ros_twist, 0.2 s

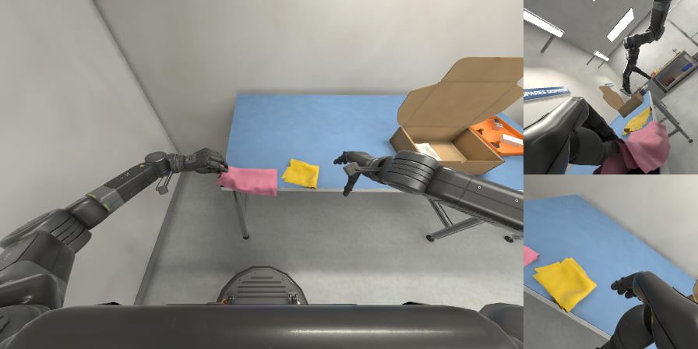R 415 -261 920, 9 10 -99, 100 -1 9, 96, tips 15 -12 123, 21 105 124, 4 106 125, -13 107 122, -28 104 102. L 477 138 870, 12 -76 -64, 1 64 -76, 0, tips 12 -41 125, 17 -52 126, 2 -50 127, -13 -47 122, -28 -49 109. Base. Head 0 52. Camera 84 0 1381, 59 0 -81, 0 -100 0

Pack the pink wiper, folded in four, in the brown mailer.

right_twist: {linear: {x: 0.000, y: 0.000, z: 0.000}, angular: {x: 0.00, y: 0.00, z: 0.00}}
right_gripper: {position: 0.096}
right_thumb: {thumb_x: 0.000, thumb_y: 0.000, thumb_z: 0.000}
right_index: {index_x: 0.000, index_y: 0.000, index_z: 0.000}
right_middle: {middle_x: 0.000, middle_y: 0.000, middle_z: 0.000}
right_ring: {ring_x: 0.000, ring_y: 0.000, ring_z: 0.000}
right_little: {little_x: 0.000, little_y: 0.000, little_z: 0.000}
left_twist: {linear: {x: -0.002, y: -0.055, z: 0.045}, angular: {x: 0.51, y: 0.05, z: -0.04}}
left_gripper: {position: 0.000}
left_thumb: {thumb_x: -0.003, thumb_y: 0.009, thumb_z: 0.005}
left_index: {index_x: 0.000, index_y: 0.000, index_z: 0.000}
left_middle: {middle_x: 0.000, middle_y: 0.000, middle_z: 0.000}
left_ring: {ring_x: 0.000, ring_y: 0.000, ring_z: 0.000}
left_little: {little_x: 0.000, little_y: 0.000, little_z: 0.000}
cmd_vel: {linear: {x: 0.000, y: 0.000}, angular: {z: 0.00}}
head: {pan: 0.00, tilt: 0.00}
